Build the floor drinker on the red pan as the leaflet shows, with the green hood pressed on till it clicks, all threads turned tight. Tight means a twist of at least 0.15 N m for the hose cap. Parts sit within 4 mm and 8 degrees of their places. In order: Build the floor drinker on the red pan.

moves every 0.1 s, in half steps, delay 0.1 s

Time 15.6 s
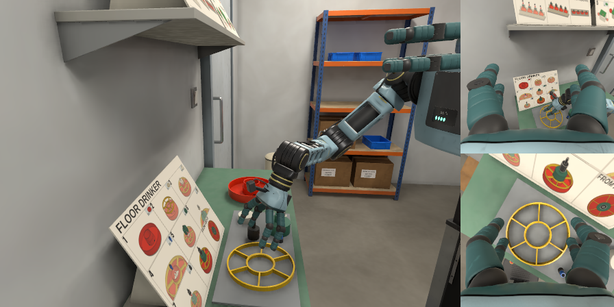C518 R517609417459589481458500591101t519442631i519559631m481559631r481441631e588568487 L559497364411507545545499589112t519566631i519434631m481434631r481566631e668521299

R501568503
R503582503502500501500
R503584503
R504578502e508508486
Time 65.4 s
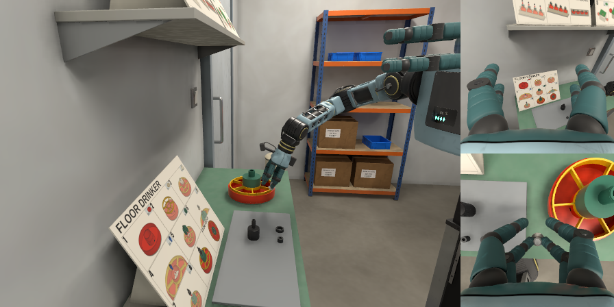C518 R533607507460591505514500599025t518479631i519520631m481513632r481488632e616535546 L559497364411507545545499589112t519566631i519434631m481434631r481566631e667521299

R451454620502536501500
R452464619502534501500
R461478603502526501500
R470490581502518501500
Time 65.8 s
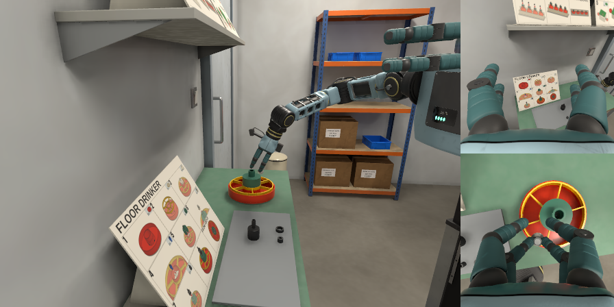C518 R524600527461591513534501594025t518479631i519520631m481513632r481488632e615532546 L559497364411507545545499589112t519566631i519434631m481434631r481566631e667521299

R483496549502510501500
hold
R501498507
hold
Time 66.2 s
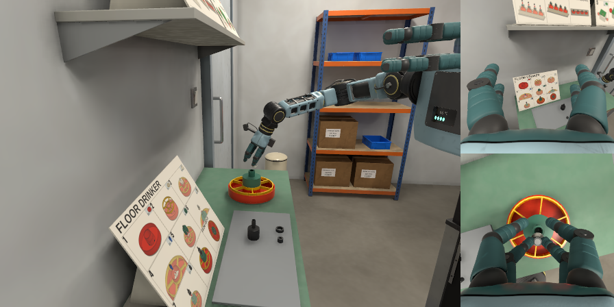C518 R521599535462591516540500592025t518479631i519520631m481513632r481488632e614534546 L559497364411507545545499589112t519566631i519434631m481434631r481566631e667521299

hold
hold
R491508505
R483516508
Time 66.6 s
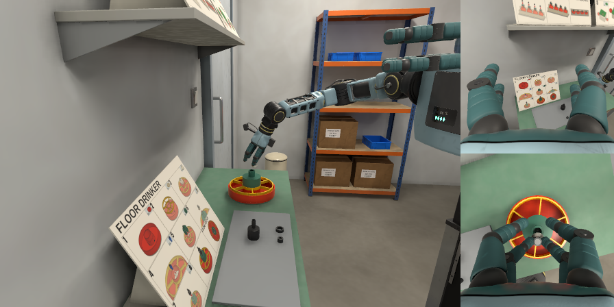C518 R521600536462591516540500592025t518479631i519520631m481513632r481488632e614534546 L559497364411507545545499589112t519566631i519434631m481434631r481566631e667521299

R484522506
R490522502
R498520499
R503520499
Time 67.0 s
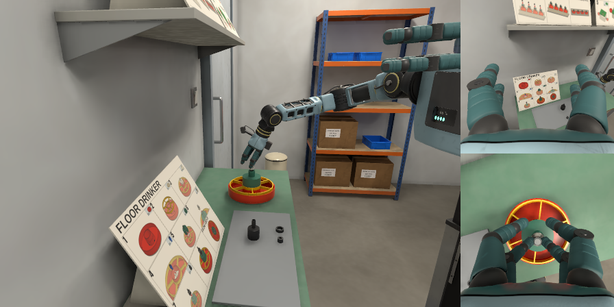C518 R518604537462591516540500592025t518479631i519520631m481513632r481488632e613540543 L559497364411507545545499589112t519566631i519434631m481434631r481566631e667521299

hold
Rm500497498r500501498
Rm500495497r500502497
R503500499m500493496r500504496
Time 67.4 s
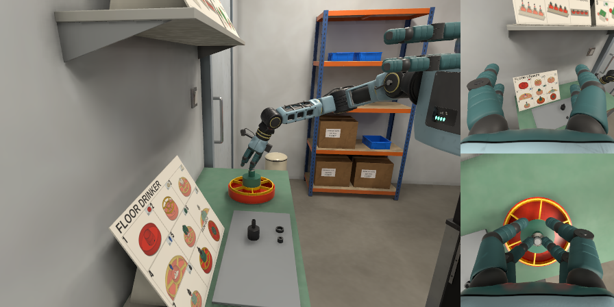C518 R518605537462591516540500592025t518479631i519520631m481513632r481486632e613541543 L559497364411507545545499589112t519566631i519434631m481434631r481566631e667521299

Rm500491496r500507496
Rm500490496r500510496
Rm500489496r500513496
Rm500502498r500500498
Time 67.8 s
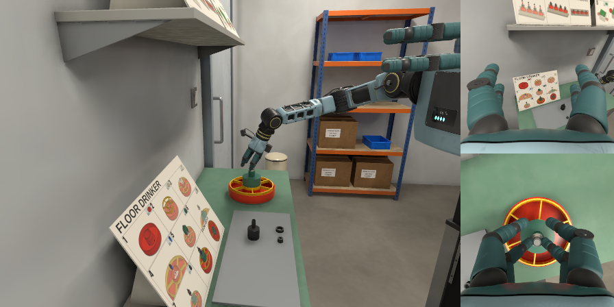C518 R518605537462591516540500592025t518479631i519520631m481512631r481487631e613541543 L559497364411507545545499589112t519566631i519434631m481434631r481566631e667521299

Rm500509498r500493498
Rr500492498
Rm500511499r500489499
Rm500505501r500495501
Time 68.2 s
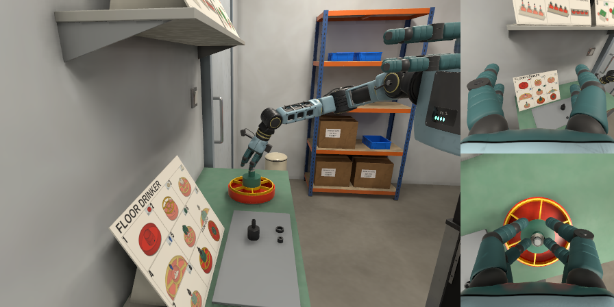C518 R518605536462591516540500592025t518479631i519520631m481521629r481479629e613541543 L559497364411507545545499589112t519566631i519434631m481434631r481566631e667521299

Rm500501502r500499502
Rm500498502r500502502
hold
hold
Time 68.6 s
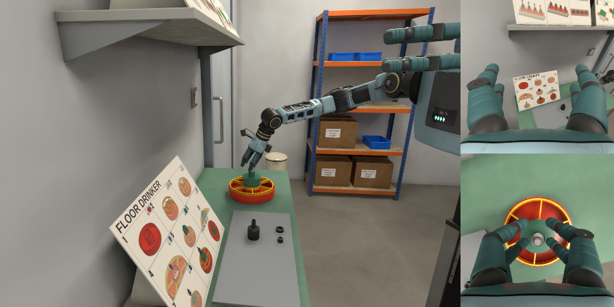C518 R518605537462591516540500592025t518479631i519520631m481522631r481479631e613541543 L559497364411507545545499589112t519566631i519434631m481434631r481566631e667521299

hold
R502468496500498500500t500493500i500507500m500506500r500494500
R503442488499496497500t500492500i500509500m500507500r500492500
R502430455498486495500t500493500i500507500
R503442416496478490500
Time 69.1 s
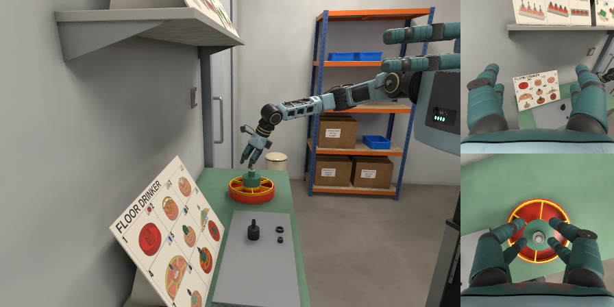C518 R518598534463592515537500593039t518472631i519528631m481527631r481472631e613538544 L559497364411507545545499589112t519566631i519434631m481434631r481566631e667521299

R501464385496470485500
R500488367494464482500m500501500
R498506362495460481500
R498518362496458479500
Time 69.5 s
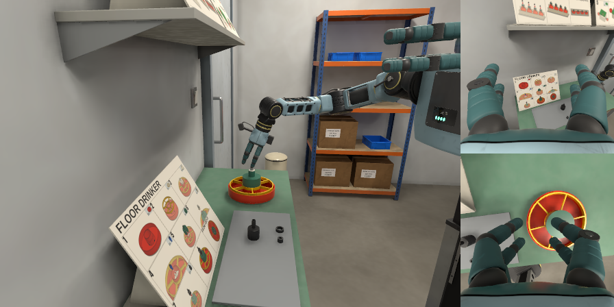C518 R518595514470595506519500598041t518471631i519529631m481529631r481471631e606545539 L559497364411507545545499589112t519566631i519434631m481434631r481566631e667521299

R499526365498456480500
R500530367498456480500
R499534369500456480500
R499538369500458478500
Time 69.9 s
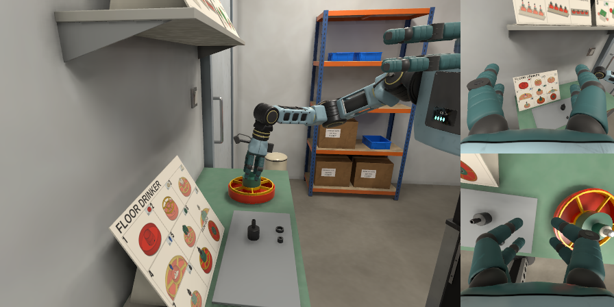C518 R518600491481598499493500600041t518471631i519529631m481529631r481471631e596553527 L559497364411507545545499589112t519566631i519434631m481434631r481566631e667521299

R497542368502458479500
R498546367503460482500e439518402
R499550369505462483500
R501550376504466484500
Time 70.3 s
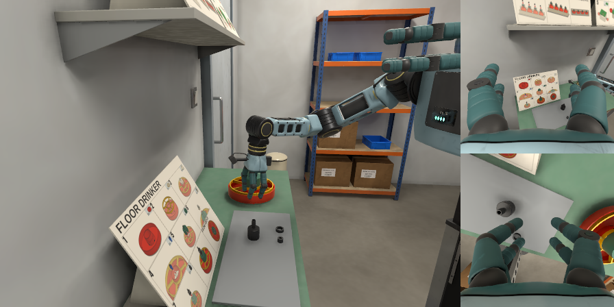C518 R518608469494600498470500595041t518471631i519529631m481529631r481471631e586557510 L559497364411507545545499589112t519566631i519434631m481434631r481566631e668521299

R503544397503472488500
R501534420503480493500
R503520453
R502510479
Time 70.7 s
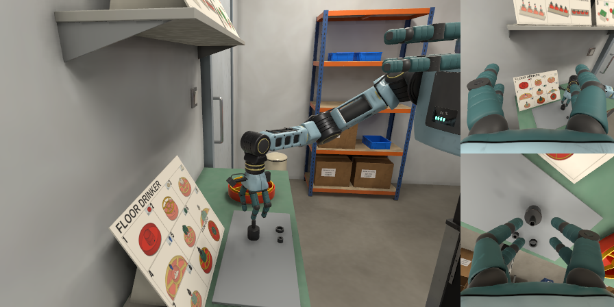C518 R518615454500600500458500591041t518471631i519529631m481529631r481471631e581558497 L559497364411507545545499589112t519566631i519434631m481434631r481566631e668521299

hold
hold
hold
hold
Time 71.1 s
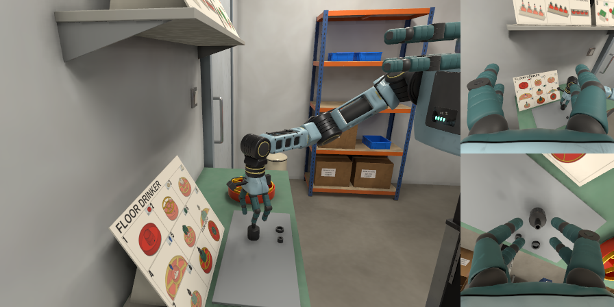C518 R518615453500600500457500590041t518471631i519529631m481529631r481471631e581558496 L559497364411507545545499589112t519566631i519434631m481434631r481566631e668521299

hold
R502516501
R501534503497498501500
R501546503
R501548503
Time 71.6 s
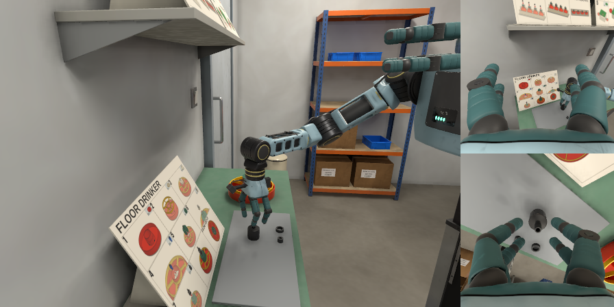C518 R518620453500600500457500590041t518471631i519529631m481529631r481471631e582559495 L559497364411507545545499589112t519566631i519434631m481434631r481566631e668521299

R501550503500500500500
R501548503
R504542502
R504532502
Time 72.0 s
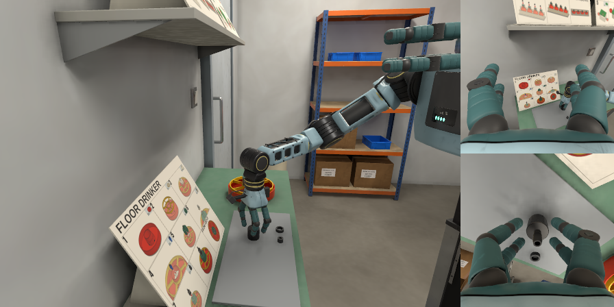C518 R517628453501600500457500590041t518471631i519529631m481529631r481471631e582561492 L559497364411507545545499589112t519566631i519434631m481434631r481566631e668521299

R502520501
hold
hold
hold
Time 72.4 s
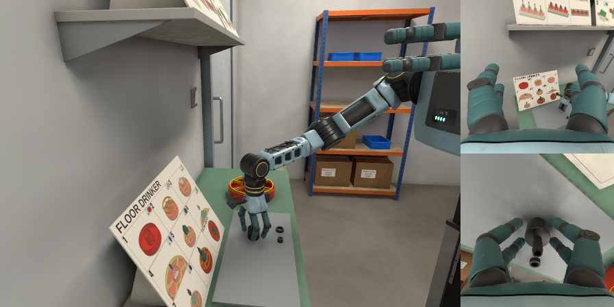C518 R517631453500600500457500590041t518471631i519529631m481529631r481471631e583561491 L559497364411507545545499589112t519566631i519434631m481434631r481566631e668521299

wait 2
Rt500512500i500488500m500488500r500512500
hold
Rt500512500i500488500m500488500r500512500
Rt500502499i500496499m500496499r500503499
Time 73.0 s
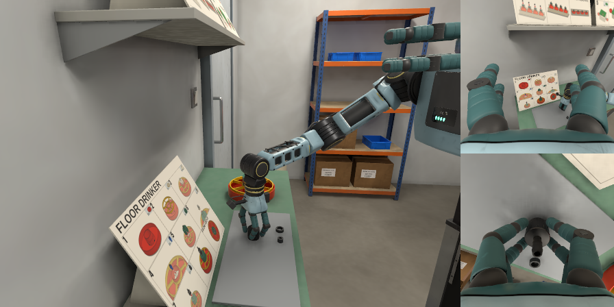C518 R517631453500600500457500590019t518482631i519518631m481518631r481481631e583561491 L559497364411507545545499589112t519566631i519434631m481434631r481566631e668521299

Rt500508497i500487495m500487495r500513495
Rt500515493i500476488m500476488r500523489
Rt500520491i500471484m500471484r500529485
Rt500516493i500476488m500476488r500524488
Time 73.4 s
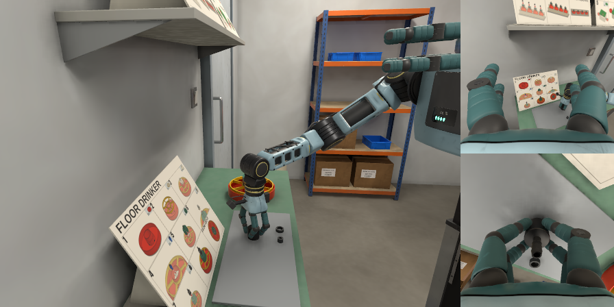C518 R517631453500600500457500590012t519486629i519514630m481514630r481485630e583561492 L559497364411507545545499589112t519566631i519434631m481434631r481566631e668521299

Rt500511496i500482492m500482492r500519492
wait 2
R504478502
R504456502
R502438501
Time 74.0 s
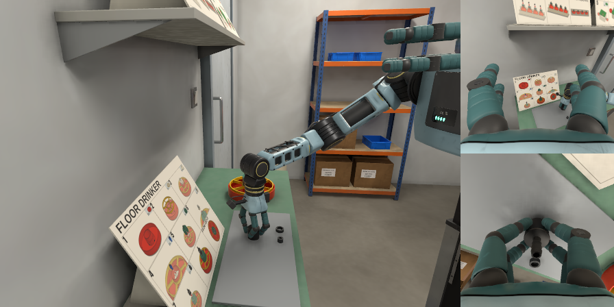C518 R518629453500600500457500590012t519485630i519514630m481514630r481485630e583561493 L559497364411507545545499589112t519566631i519434631m481434631r481566631e668521299

R502436501t499512495i500480491m500481491r500520491
R501454503t499514494i500477489m500478490r500523489
R502474501t499516493i500475487m500475488r500526487
Rt499515494i500477489m500477489r500524488
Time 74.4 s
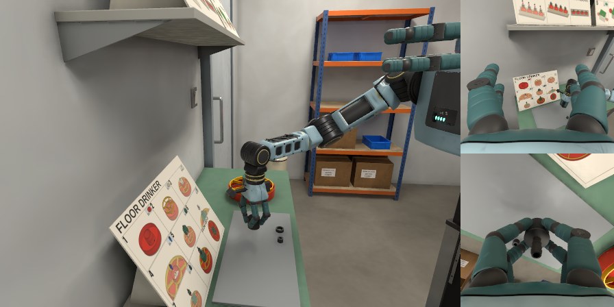C518 R518620453500600500457500590012t519486629i519514630m481514630r481485630e582560495 L560497364411507545545499589112t519566631i519434631m481434631r481566631e668521299

Rt499512495i500481491m500482491r500520491
Rt499511496i500482492m500482492r500519492
hold
R504496510498498504500
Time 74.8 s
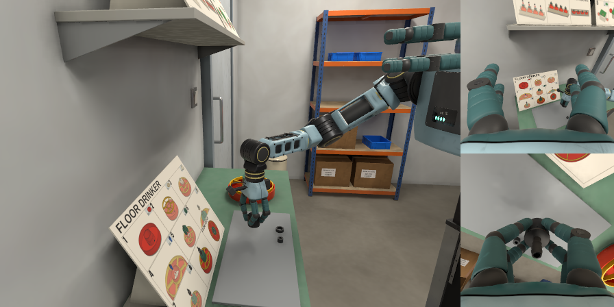C518 R517619453500600500457500590013t519485630i519514630m481514630r481485630e582560495 L559497364411507545545499589112t519566631i519434631m481434631r481566631e668521299

R505492524497492512500e511500540
R505484544498484521500
R507476560498476525500
R509470571499470528500
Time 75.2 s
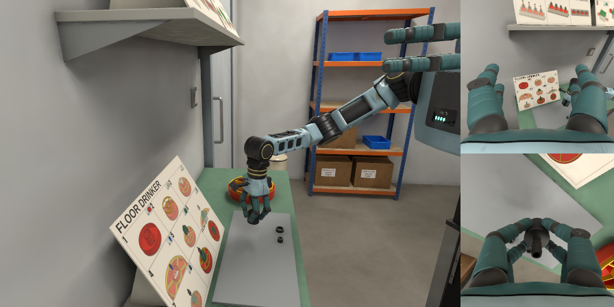C518 R518617458490600498450497587013t519485630i519514630m481514630r481485630e585560505 L559497364411507545545499589112t519566631i519434631m481434631r481566631e668521299

R509466576503466528500t500514494i500479490m500479490r500522489
R508466577507462525500t500516493i500476488m500476488r500525487
R507466575511462520500t499517492i500473486m500474486r500528485
R507466575514460517500t499517492
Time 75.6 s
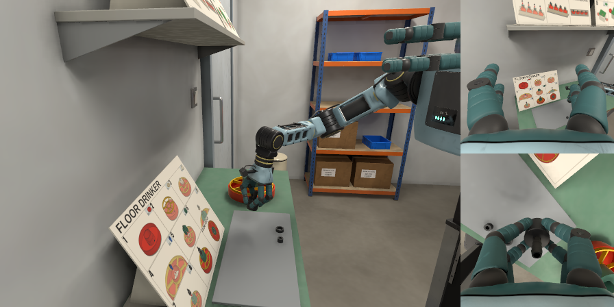C518 R518612471476597497434486574012t519486629i519514630m481514630r481485630e592557520 L560497364411507545545499589112t519566631i519434631m481434631r481566631e668521299

R505466574515460515500
R505468574517460512500
R506470572518460510500
R506470572519460506500
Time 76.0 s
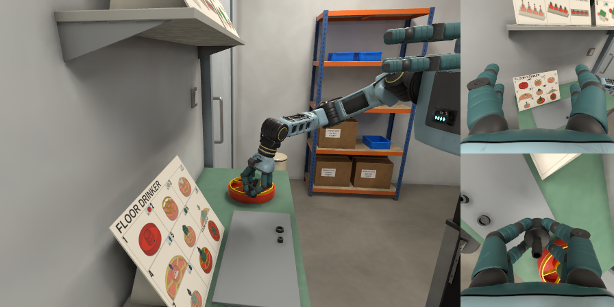C518 R519606484468595500421474555012t519486629i519514630m481514630r481485630e597550530 L559497364411507545545499589112t519566631i519434631m481434631r481566631e668521299

R506470572521458502500
R506472572522458500500
R504472571520460498500
R504474573520460493500
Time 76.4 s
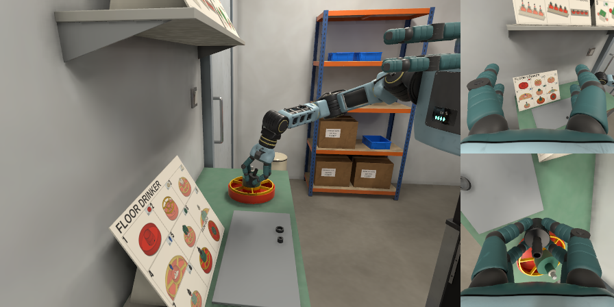C518 R519602496466594503411467530012t519486629i519514630m481514630r481485630e601543537 L559497364411507545545499589112t519566631i519434631m481434631r481566631e668521299

R505474574519460491500
R505476576518460488500
R505478576517460486500
R504482578514460482500
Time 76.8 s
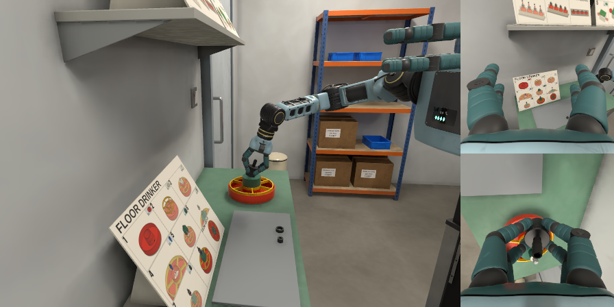C518 R520598508471596506404471505012t519486629i519514630m481514630r481485630e603537540 L559497364411507545545499589112t519566631i519434631m481434631r481566631e668521299

R506486579512460481500
R505488580509460478500
R504492582506462476500
R503496584501464472500
